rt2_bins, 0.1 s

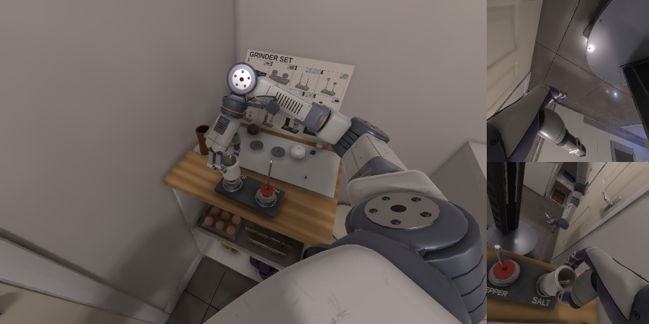R 451 -249 997, 2 -11 -99, -22 97 -12, 45, tips 15 15 125, 24 76 125, 6 75 125, -10 42 56, -22 42 51. L 118 216 583, -98 2 -21, -19 -46 87, 96, tips 15 12 123, 21 -106 124, 4 -106 125, -13 -107 122, -28 -104 102. Base. Head -37 47. Camera 114 -48 1413, 55 -41 -73, -60 -80 0

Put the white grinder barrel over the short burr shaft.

0 128 128 126 128 128 128 174 128 128 128 128 128 128 128 128 128 128 128 128 128 128 128 128 128 128 128 128 128 0 128 128 128 128 128 128 128 128 128 128 128 128 128 128 128 128 128 128 128 128
